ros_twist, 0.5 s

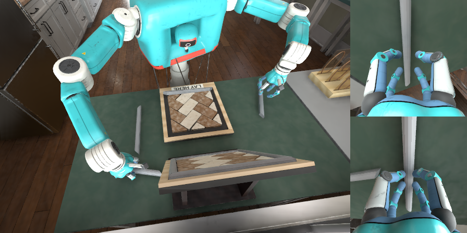R 511 -490 22, -11 9 -99, 17 -98 -10, 24, tips 0 -18 124, 20 0 124, 0 20 124, -18 0 124. L 472 228 55, -9 -10 -99, 4 -99 10, 42, tips 0 28 123, 28 0 123, 0 -28 123, -28 0 123. Base. Camera 780 -395 629, -54 23 -81, 46 89 -5

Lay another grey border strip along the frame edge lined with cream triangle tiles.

right_twist: {linear: {x: 0.001, y: 0.000, z: 0.020}, angular: {x: 0.00, y: 0.00, z: 0.00}}
right_gripper: {position: 0.008}
right_thumb: {thumb_x: 0.000, thumb_y: 0.005, thumb_z: -0.002}
right_index: {index_x: -0.007, index_y: 0.000, index_z: -0.003}
right_middle: {middle_x: 0.000, middle_y: -0.009, middle_z: -0.003}
right_ring: {ring_x: 0.008, ring_y: 0.000, ring_z: -0.003}
left_twist: {linear: {x: 0.000, y: 0.000, z: 0.000}, angular: {x: 0.00, y: 0.00, z: 0.00}}
left_gripper: {position: 0.042}
left_thumb: {thumb_x: 0.000, thumb_y: 0.000, thumb_z: 0.000}
left_index: {index_x: 0.000, index_y: 0.000, index_z: 0.000}
left_middle: {middle_x: 0.000, middle_y: 0.000, middle_z: 0.000}
left_ring: {ring_x: 0.000, ring_y: 0.000, ring_z: 0.000}
cmd_vel: {linear: {x: 0.000, y: 0.000}, angular: {z: 0.000}}
